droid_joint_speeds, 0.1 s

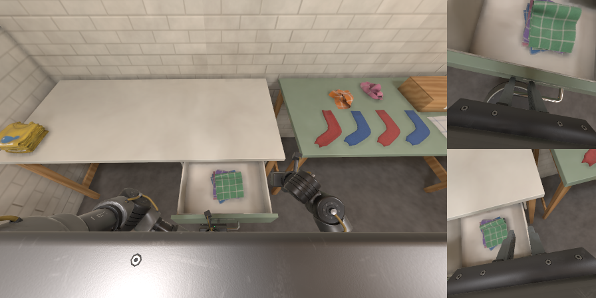R joints -9 20 -17 132 -22 -85 47, 404 -225 961, 56 0 -83, 0 -100 0, 27. L joints 30 9 -128 90 36 -81 92, 253 43 745, 49 0 -87, 1 -100 0, 26. Torso joints 911. Base. Head 0 57. Camera 119 0 1594, 54 0 -84, 0 -100 0

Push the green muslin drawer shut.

[0.00, -0.01, 0.01, -0.01, 0.01, 0.00, -0.03, 0.75, 0.03, 0.04, 0.21, -0.11, -0.10, 0.12, -0.09, 0.76, 0.000, 0.000, 0.000, 0.00, 0.00, 0.00]
